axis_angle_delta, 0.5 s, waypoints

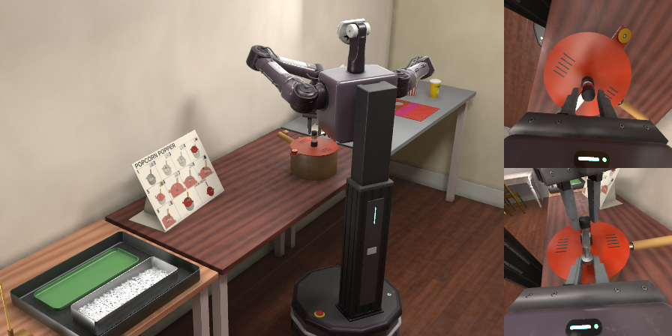R 342 -52 945, -25 83 -49, 96 28 0, 21. L 316 33 980, 0 1 -100, 67 74 0, 36. Base. Camera -2175 1415 2146, 83 -36 -43, -39 -92 0

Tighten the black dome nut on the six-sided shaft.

right position: 0.0 0.0 0.0; rotation: 0.99 0.09 -0.04 0.1; gripper: 0.0
left position: 0.0 0.0 0.0; rotation: -0.10 -0.99 0.14 0.2; gripper: 0.0
base: 0.0 0.0 0.0
